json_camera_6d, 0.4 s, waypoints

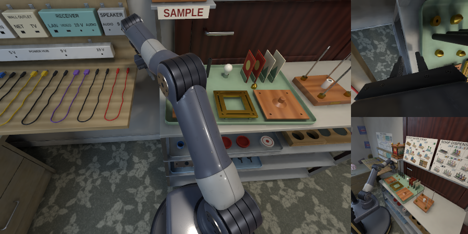R -87 -196 714, 29 55 78, 94 -32 -12, 34. Base. Camera 478, 0 -62 -78
{"arm": {"position": [-0.087, -0.196, 0.714], "rotation": [-0.186, -0.768, 0.613, 0.940, -0.321, -0.117], "gripper": 0.034}, "base": [0.000, 0.000, 0.000]}

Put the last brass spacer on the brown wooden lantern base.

{"arm": {"position": [-0.091, -0.208, 0.730], "rotation": [-0.171, -0.736, 0.654, 0.942, -0.316, -0.109], "gripper": 0.034}, "base": [0.000, 0.000, 0.000]}
